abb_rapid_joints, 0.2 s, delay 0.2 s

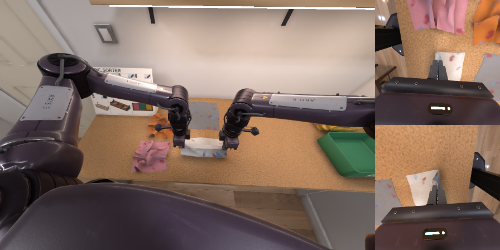R joints 99 23 -117 99 -68 9 64, 437 -88 104, -9 -2 -100, -98 -20 9, 2. L joints 95 36 -111 112 -71 1 87, 392 124 103, -8 -2 -100, 98 20 -8, 2. Torso joints 746. Base. Camera 127 19 667, 57 15 -81, 26 -97 0
T_ROB_R: MoveAbsJ [99.4,22.9,-117.0,99.5,-67.7,9.2,63.7], vmax, fine, tool0;
T_ROB_R: g_MoveTo 1.9;
T_ROB_L: MoveAbsJ [94.7,35.8,-111.4,112.1,-71.5,1.1,86.6], vmax, fine, tool0;
T_ROB_L: g_MoveTo 2.1;
Set_torso [746.1];
Set_base [0.0,0.0,0.0];

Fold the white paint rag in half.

T_ROB_R: MoveAbsJ [98.7,21.6,-117.2,96.9,-67.7,10.1,62.5], vmax, fine, tool0;
T_ROB_R: g_MoveTo 4.1;
T_ROB_L: MoveAbsJ [94.4,35.5,-111.5,110.0,-71.2,1.9,84.9], vmax, fine, tool0;
T_ROB_L: g_MoveTo 5.3;
Set_base [0.1,-0.2,0.0];
